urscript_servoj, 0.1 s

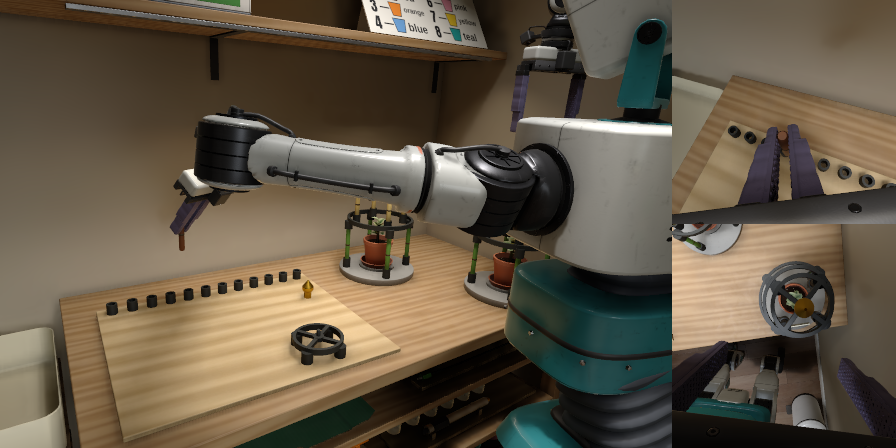R joints 140 26 -109 76 132 -106 48, 440 -160 431, 0 0 -100, 0 -100 0, 128. L joints 114 75 -118 86 -119 64 63, 561 624 194, 47 45 -76, 69 -72 0, 11. Torso joints 394. Base. Camera -413 571 483, 92 -28 -28, -28 -96 5
servoj([2.4501, 0.4580, -1.9093, 1.3239, 2.3047, -1.8500, 0.8346]) # right
rq_move(0) # right
servoj([1.9897, 1.3137, -2.0522, 1.5044, -2.0782, 1.1162, 1.0918]) # left
rq_move(233) # left
set_torso([0.394])
set_base([0.000, 0.000, 0.0000])

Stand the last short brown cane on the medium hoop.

servoj([2.4505, 0.4586, -1.9093, 1.3254, 2.3040, -1.8488, 0.8349]) # right
servoj([2.0549, 1.3381, -2.0128, 1.6125, -2.0157, 1.1546, 0.9615]) # left
rq_move(255) # left
